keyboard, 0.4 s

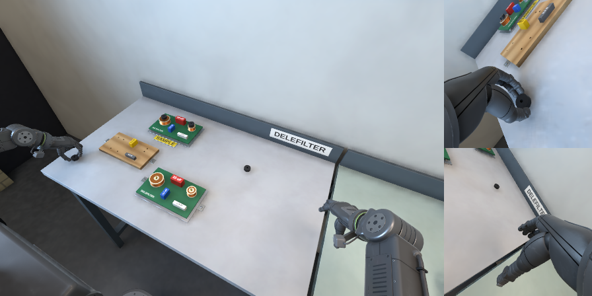R 303 578 271, 0 100 0, -5 0 100, 81, tips 13 -10 103, 18 89 104, 3 90 105, -11 90 102, -24 88 86. L -596 712 624, 0 100 0, -67 0 -74, 27, tips 13 -19 104, 20 -58 105, 5 -59 105, -8 -34 55, -18 -32 50. Base. Camera 731, 2 72 69, 100 -2 0

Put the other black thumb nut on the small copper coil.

L> f1 x19 thumb 0 -1 0 index 0 1 0 middle 0 1 0
